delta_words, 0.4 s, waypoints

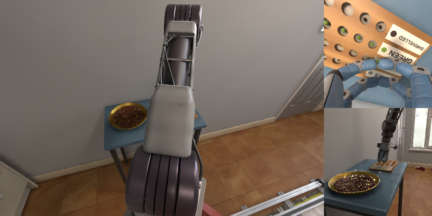R 59 662 729, -14 98 14, -73 0 -69, 2, tips 18 -9 130, 18 9 130, -18 5 131, -18 -6 131. Head -69 42. Camera 707, 0 66 75, 100 0 0

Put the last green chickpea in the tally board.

R right 94 down 11 away 17 cw 5 close 2t500503498i500495498m500492496r500508496
